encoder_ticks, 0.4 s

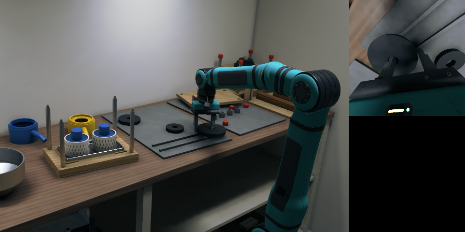R joints -8 -10 117 0 74 20, 535 69 37, -1 0 -100, 20 98 0, 61. Base. Camera -971 903 749, 85 -39 -36, -40 -92 6
1953,1933,3374,2047,2888,2274,61,0,0,2048

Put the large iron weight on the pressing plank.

1952,1931,3378,2045,2880,2276,21,0,0,2048
